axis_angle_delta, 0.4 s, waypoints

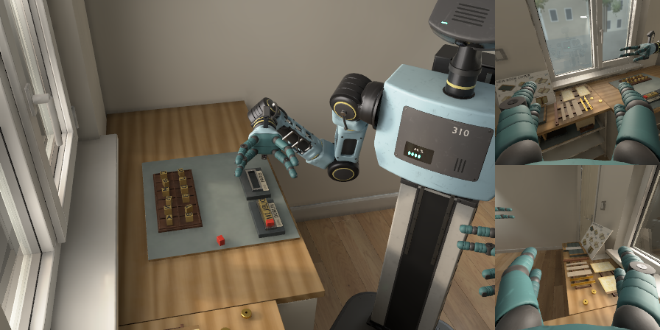R 336 -328 352, 84 54 -7, 54 -84 3, 112, tips 19 -66 131, 19 66 131, -19 66 131, -19 -66 131. L 405 153 378, 47 -88 -7, -88 -46 -14, 112, tips 19 66 131, 19 -66 131, -19 -66 131, -19 66 131. Base. Camera 1164 156 1039, -68 -44 -58, -54 84 0

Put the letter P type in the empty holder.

right position: -1.2 -2.7 3.9; rotation: 0.97 -0.23 -0.06 20.8
left position: 0.0 0.0 0.0
base: 0.0 0.0 0.0
